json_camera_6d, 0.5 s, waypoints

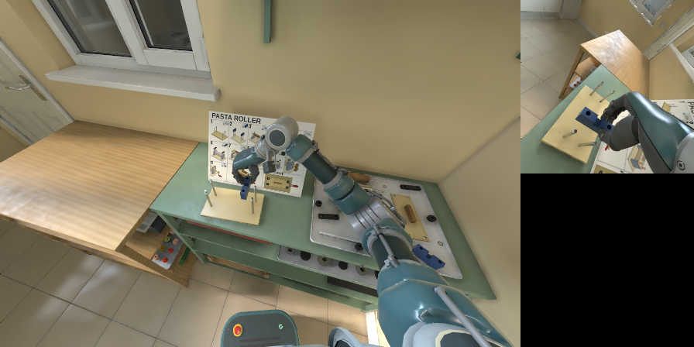R -46 24 593, 2 66 75, -98 -12 13, 13, tips 15 33 124, 23 61 125, 6 61 125, -10 43 56, -22 42 51. Base. Head -3 48. Camera 620, 0 -66 -75
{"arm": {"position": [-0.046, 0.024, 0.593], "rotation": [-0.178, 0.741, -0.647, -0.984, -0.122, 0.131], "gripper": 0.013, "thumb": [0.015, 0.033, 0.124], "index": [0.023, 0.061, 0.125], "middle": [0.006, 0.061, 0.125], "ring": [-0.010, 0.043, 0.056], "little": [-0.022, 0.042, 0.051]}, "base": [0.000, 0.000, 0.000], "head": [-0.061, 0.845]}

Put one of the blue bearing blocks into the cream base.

{"arm": {"position": [-0.035, 0.025, 0.593], "rotation": [-0.170, 0.735, -0.657, -0.985, -0.121, 0.120], "gripper": 0.000, "thumb": [0.017, 0.050, 0.118], "index": [0.023, 0.054, 0.122], "middle": [0.006, 0.053, 0.122], "ring": [-0.010, 0.044, 0.056], "little": [-0.022, 0.042, 0.051]}, "base": [0.000, 0.000, 0.000], "head": [-0.061, 0.845]}
